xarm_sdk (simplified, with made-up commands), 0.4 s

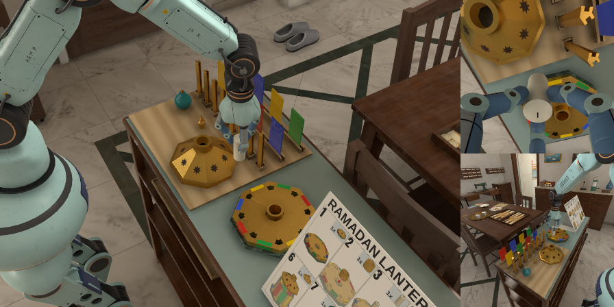R 461 -187 173, 0 1 -100, 67 -75 -1, 24, tips 0 -19 146, 17 10 145, -18 11 146. Base. Camera 29 -915 1052, 33 59 -74, 87 -50 -1
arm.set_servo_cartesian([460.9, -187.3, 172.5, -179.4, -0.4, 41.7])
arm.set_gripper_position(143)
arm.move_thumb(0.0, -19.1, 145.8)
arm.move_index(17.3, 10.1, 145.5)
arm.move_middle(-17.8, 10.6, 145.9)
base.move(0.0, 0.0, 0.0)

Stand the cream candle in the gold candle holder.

arm.set_servo_cartesian([475.2, -293.1, 148.1, -179.8, -0.1, 30.6])
arm.set_gripper_position(53)
arm.move_thumb(0.0, -3.7, 138.2)
arm.move_index(-1.7, 1.1, 135.5)
arm.move_middle(1.2, -1.0, 134.9)
base.move(-0.1, -0.2, 0.0)
